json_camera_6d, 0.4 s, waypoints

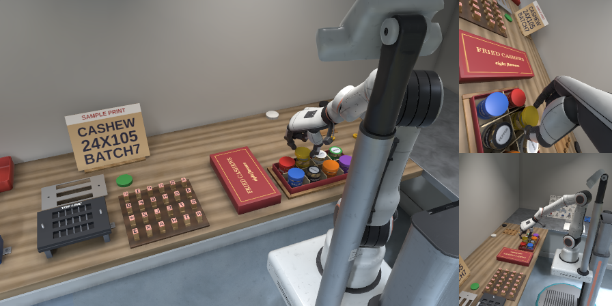R 258 -13 1364, 13 62 77, -83 -35 43, 31, tips 21 31 176, 22 103 178, 9 62 98, -14 58 86, -30 57 78. Camera 914, 1 -79 -61
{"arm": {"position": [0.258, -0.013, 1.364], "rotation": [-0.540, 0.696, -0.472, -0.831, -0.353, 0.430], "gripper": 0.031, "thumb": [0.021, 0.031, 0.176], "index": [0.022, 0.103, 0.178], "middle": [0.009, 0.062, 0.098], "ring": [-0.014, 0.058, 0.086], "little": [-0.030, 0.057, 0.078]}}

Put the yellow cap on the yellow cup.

{"arm": {"position": [0.261, -0.009, 1.362], "rotation": [-0.540, 0.693, -0.479, -0.830, -0.341, 0.442], "gripper": 0.016, "thumb": [0.022, 0.035, 0.176], "index": [0.022, 0.099, 0.177], "middle": [0.009, 0.062, 0.098], "ring": [-0.014, 0.058, 0.086], "little": [-0.030, 0.057, 0.078]}}
